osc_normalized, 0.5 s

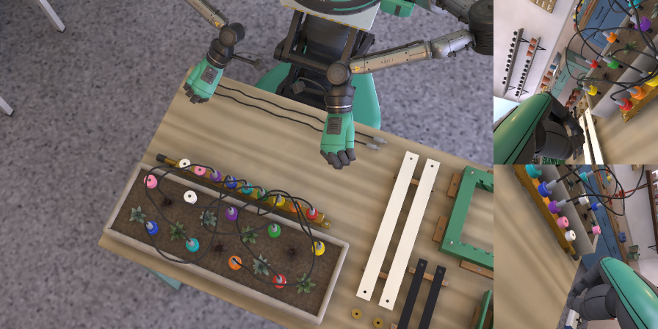R 470 -218 101, 5 -45 -89, 100 3 4, 0, tips 15 42 124, 17 53 126, 6 44 68, -10 41 61, -21 40 55. L 550 212 196, 19 42 -89, -98 -2 -22, 0, tips 15 -40 124, 17 -51 125, 7 -43 68, -10 -41 61, -21 -40 55. Base. Camera 1035 269 1413, -31 -20 -93, -40 92 -7

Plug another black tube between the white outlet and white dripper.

[-0.234, -0.127, -0.096, -0.446, 0.035, -0.029, 0.85, -0.006, -0.092, 0.007, -0.011, 0.088, 0.012, 0.000, 0.000, 0.032, -0.003, 0.002, 0.024, -0.002, 0.000, 0.016, -0.554, 0.111, -0.443, 0.460, 0.207, 0.019, 0.85, -0.003, 0.085, 0.008, -0.016, -0.102, 0.016, 0.000, 0.000, 0.033, 0.001, 0.011, 0.019, -0.001, 0.000, 0.013, 0.000, 0.000, 0.000]
